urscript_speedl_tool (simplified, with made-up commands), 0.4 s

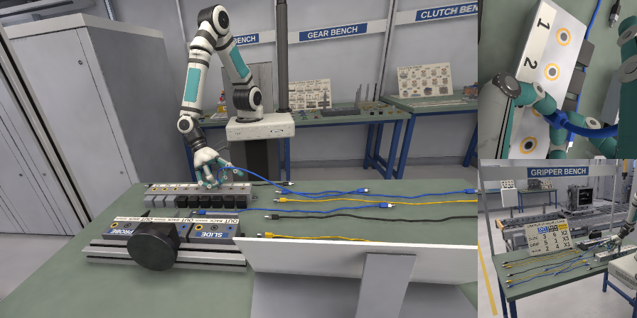R -116 406 691, 38 83 -41, -63 -9 -77, 12, tips 0 -15 131, 95 -31 143, 7 11 131, -8 11 132, -89 -29 145. Base. Camera 473, -4 41 91, 99 11 0

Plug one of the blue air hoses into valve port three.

speedl(in_tool([-0.014, -0.003, -0.005, 0.00, -0.34, 0.01]), a=5)
rq_move(255)
set_thumb([0.000, 0.000, 0.000])
set_index([0.000, 0.000, 0.000])
set_middle([0.000, 0.000, 0.000])
set_ring([0.000, 0.000, 0.000])
set_little([0.000, 0.000, 0.000])
set_base([0.000, 0.000, 0.000])
